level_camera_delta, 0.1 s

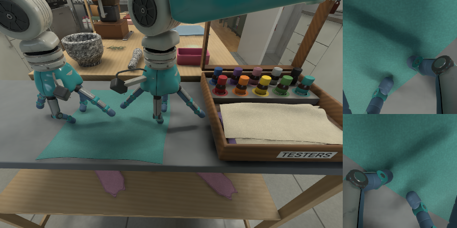R -23 245 281, -1 100 0, 15 1 99, 28, tips 0 -21 123, 96 0 108, 0 20 123, -95 0 110. L -238 252 290, 0 100 0, -15 0 -99, 28, tips 0 21 123, 96 0 108, 0 -21 123, -96 0 108. Base. Head 13 41. Camera 1125, 0 66 75, 100 0 0

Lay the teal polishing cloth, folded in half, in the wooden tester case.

R499506500500500500500t500500500i500500500m500500500r498500498 L499502500500500500503t500502501i500500500m500499501r500500500 B500500500 E499500
